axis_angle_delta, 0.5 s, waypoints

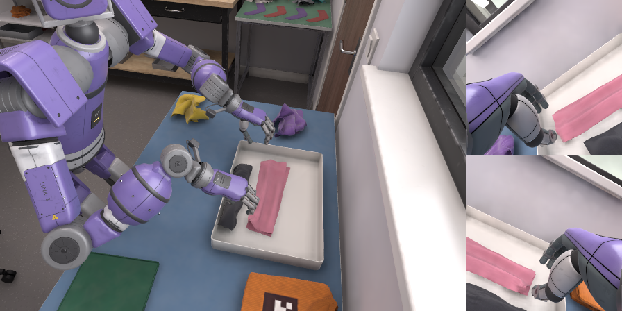R 505 -114 122, 25 16 -95, 97 -5 25, 39, tips 15 20 124, 21 74 125, 4 74 126, -13 75 122. L 506 147 123, 26 0 -96, -96 1 -26, 39, tips 14 -20 124, 21 -74 125, 4 -74 125, -13 -75 122. Base. Camera 577 -597 762, -14 71 -69, 97 23 3

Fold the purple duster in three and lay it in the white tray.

right position: 0.0 0.0 0.0; gripper: 3.9; thumb: 0.0 0.0 0.0; index: 0.0 -0.1 0.0; middle: 0.0 -0.1 0.0; ring: 0.0 0.0 0.0
left position: 0.0 0.0 0.0; gripper: 4.0; thumb: 0.0 -0.1 0.0; index: 0.0 0.1 0.0; middle: 0.0 0.0 0.0; ring: 0.0 0.0 0.0
base: 0.0 1.8 0.0
